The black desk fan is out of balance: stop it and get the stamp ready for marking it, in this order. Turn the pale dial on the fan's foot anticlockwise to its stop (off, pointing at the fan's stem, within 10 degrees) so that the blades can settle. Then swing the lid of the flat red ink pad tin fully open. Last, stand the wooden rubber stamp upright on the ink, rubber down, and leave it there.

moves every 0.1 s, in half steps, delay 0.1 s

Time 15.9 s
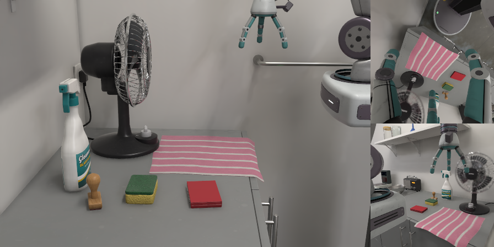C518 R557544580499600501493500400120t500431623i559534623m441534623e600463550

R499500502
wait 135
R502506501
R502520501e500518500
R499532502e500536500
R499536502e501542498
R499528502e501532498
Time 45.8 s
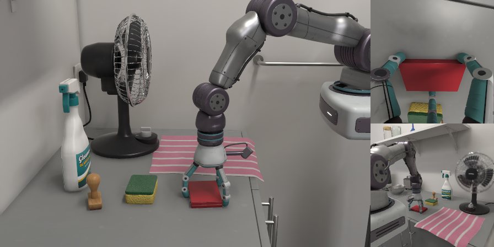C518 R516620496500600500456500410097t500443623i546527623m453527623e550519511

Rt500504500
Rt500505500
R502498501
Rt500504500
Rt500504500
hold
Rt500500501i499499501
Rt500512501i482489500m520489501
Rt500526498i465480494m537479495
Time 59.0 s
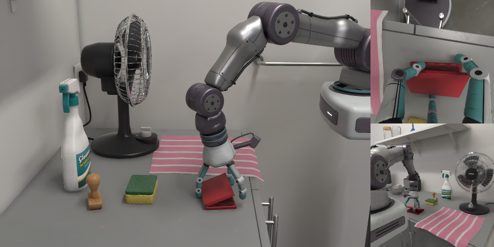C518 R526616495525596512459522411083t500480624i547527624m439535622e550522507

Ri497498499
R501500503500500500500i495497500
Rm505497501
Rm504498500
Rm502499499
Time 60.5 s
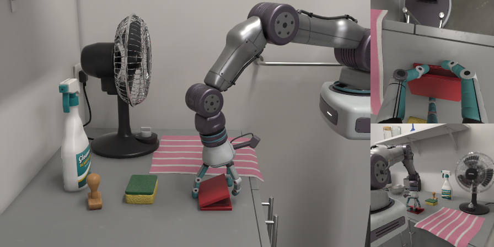C518 R526616495525596512459522411065t500481621i521512623m436537620e550523507

Rt500497503m508495503
Rt500503502m506497501
Rt500507500m503498499
Rt500511499m499501498
Rt500513498m495503497
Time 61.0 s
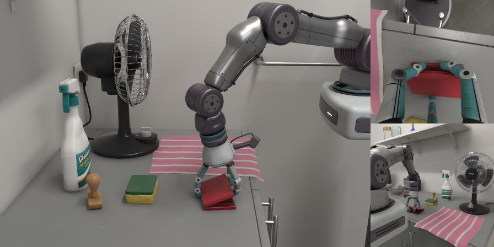C518 R526616495525596512459522411062t500482624i521512623m439535619e550523507

Rt500499500m497502498
Rt500484499m501500500
Rt500488497m506497503
Rt500484498m506497503
Rt500494500
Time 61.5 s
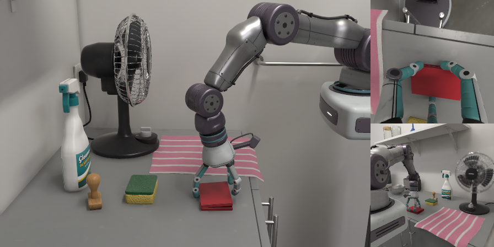C518 R526616495525596512459522411069t500473621i521512623m438536619e550523507

Rt500498502
hold
hold
hold
hold
R500496500497502505500t500487500i515508500m524486504
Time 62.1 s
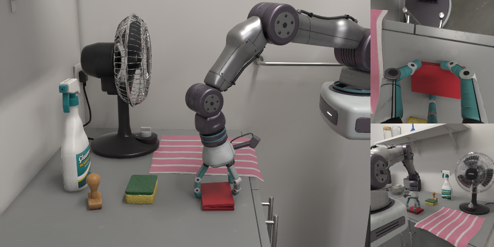C518 R526616495524596512459522411069t500471623i521512623m440534620e550523507

R499494497495504513500t500475500i526515500m514492504
R500492496492506518500t500466500i539522498m501499503
R499494495490506522500i535520494m491505501
R498496496489506524500t500485499i518511497
R498500496490506522500i502501499
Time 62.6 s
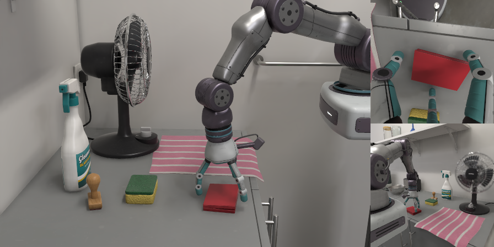C518 R524615494509599505453509412120t500435624i562536621m444532624e553515508

R498502496491506516500i495497502
R499500497493504512500t500501500
R500500500t500501500
hold
hold
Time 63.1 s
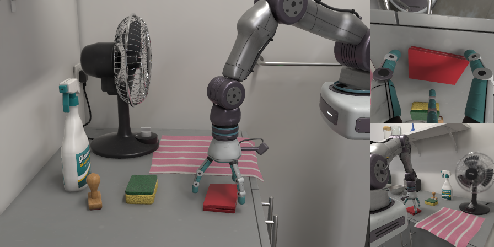C518 R523615493500600500450500414119t500434623i557533623m443533624e554512508

hold
R505498499500508500500
R510498494500516500500
R512498491500522500500
R513500489500526500500
R510508490500520500500
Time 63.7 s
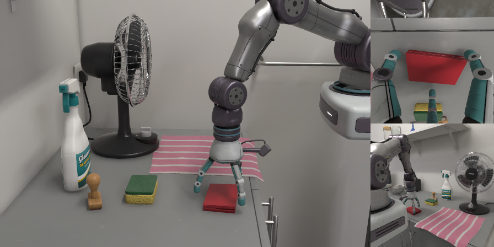C518 R525615491500600500438500422119t500434623i557533623m443533624e555512507

R507516495500514500500
R504512500
hold
hold
hold
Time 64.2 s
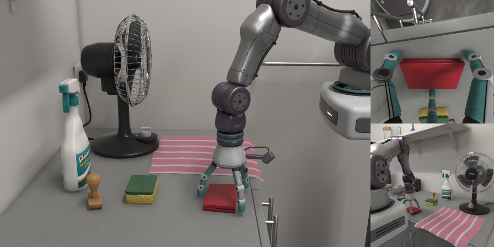C518 R526618490500600500433500426119t500434623i557533623m443533624e555513506

R500502500
R500506500
R500508500
R502506501
R502504501
R502504501
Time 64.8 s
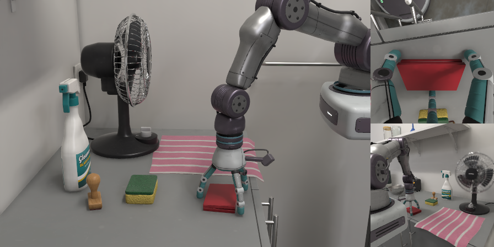C518 R526619489500600500433500426119t500434623i557533623m443533624e554515505

R501504503
hold
R501504503
R502498501m500500499
hold
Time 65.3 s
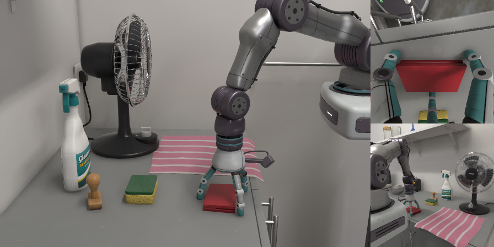C518 R526620489500600500433500426119t500434623i557533623m443533623e554515505

hold
R501500503
hold
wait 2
R502496501
hold
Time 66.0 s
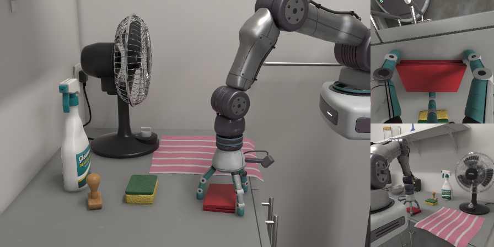C518 R526620489500600500433500426119t500434623i557533623m443533623e554515505

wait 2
Rt500505500i495497501m505497501
hold
Ri495497500m505497500
Rt500502500i496498500m504498500
Rt500502500i497498500m504498500
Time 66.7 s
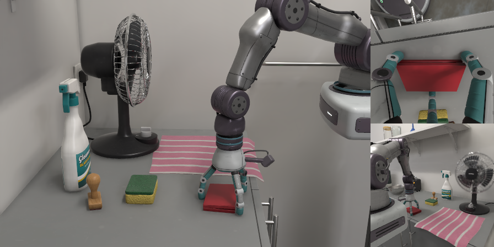C518 R526619489500600500433500426105t500440623i551529623m449529623e554515505

Rt500502500i496498500m504498500
Rt500503500i496498500m504498500
Rt500503500i496498500m504498500
Rt500503500i496498500m504498500
Rt500503500i501500500m499500500
Rt500504500i501500500
Rt500504500
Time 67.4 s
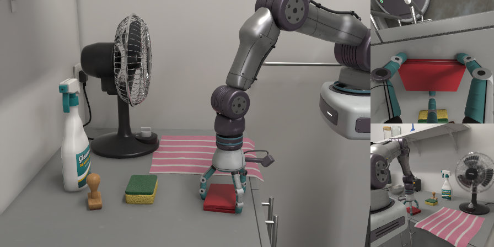C518 R526619489500600500433500426097t500446623i548528623m451528623e554515505

Rt500504500m501500500
Rt500506500i490495501m510494501
Rt500519499i472484498m529483498
Rt500532495i457475489m544474489
Rt500534493i457475485m547473486
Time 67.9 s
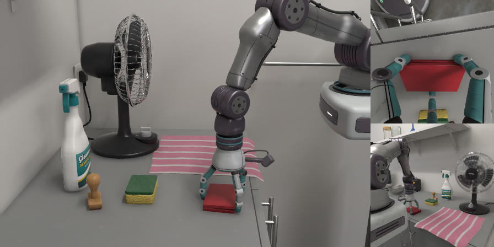C518 R526619489500600500433501426079t500458623i534520624m450529623e554515505

R501498503502500497500t500529494i463478486
R502496501505500491500i470483487
R500498500506500490500t500517496i474485489
R500496500507500488500
R500494500508500486500
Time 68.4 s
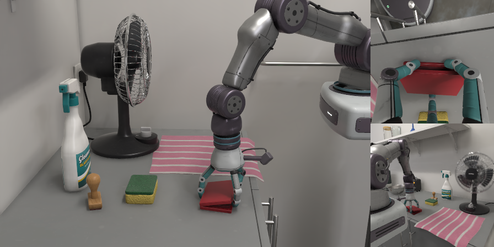C518 R526618489508600504433508426069t500469622i527516623m447530622e554517505

R503494499508498486500
R504494498508498486500
R504494498508498486500
R503494499508498486500t500510497i474485488
R502494501506498490500
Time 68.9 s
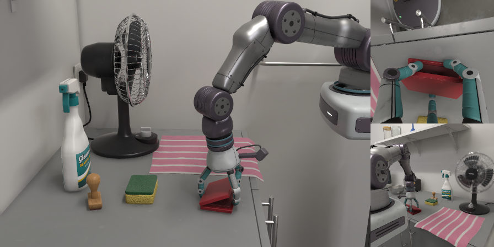C518 R526617489521597512437523426064t500474621i526515623m448530622e552523504

R502494501504500493500
R503496502503500495500
hold
R502498501
R502498501
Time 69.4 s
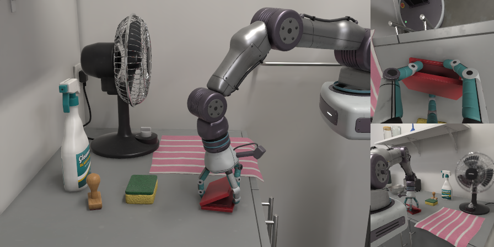C518 R526616489524596514438526426064t500474621i526515623m448530622e552525504

hold
Rt500499504i512507500m507496503
Rt500498505i520511500m498501502
Rt500500505i520511500m500500503
Rt500504502i520512498m500500502
Rt500507499i514508498m498501501
Rt500508495i509505499m494503499
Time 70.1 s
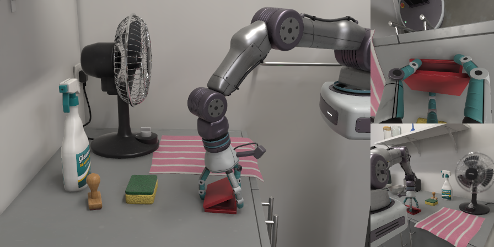C518 R527616489524596514437526426084t500472627i548527623m446531624e552525503

Rt500504494i505503500m491505497
Rt500498495i503502501m489506495
Rt500496497m490506494
Rt500496501m499500499
Rt500498503m505497502
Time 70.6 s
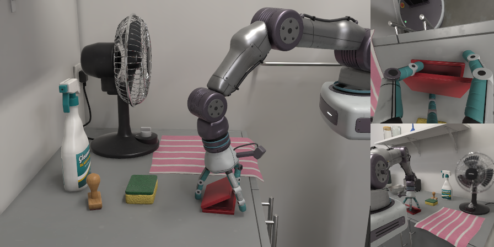C518 R526616489524596514438526426099t500474620i556532623m433539619e552525504

hold
hold
Rm502499501
hold
R499496502498500503500
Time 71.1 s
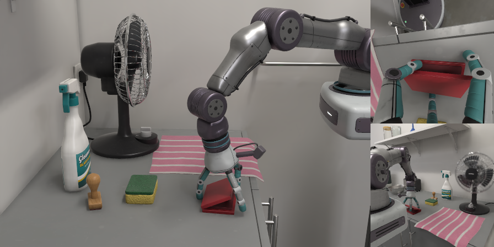C518 R526616489524596514438526426095t500472623i556532624m439535622e552525504

R496490502495500509500
R493484505492502514500t500501500
R492480507490502517500
R490478506490502517500
R487478506490502517500
